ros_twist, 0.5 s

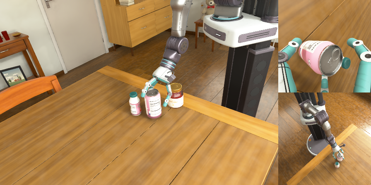R 506 238 96, 60 32 -73, 73 -59 35, 98, tips 0 -56 124, 48 28 123, -48 28 123. Camera 644 865 563, -12 -82 -56, -97 22 -12

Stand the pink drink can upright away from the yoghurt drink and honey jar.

twist: {linear: {x: 0.000, y: -0.001, z: 0.000}, angular: {x: 0.00, y: 0.00, z: 0.00}}
gripper: {position: 0.082}
thumb: {thumb_x: 0.000, thumb_y: 0.015, thumb_z: 0.000}
index: {index_x: -0.019, index_y: -0.010, index_z: 0.001}
middle: {middle_x: 0.017, middle_y: -0.008, middle_z: 0.000}
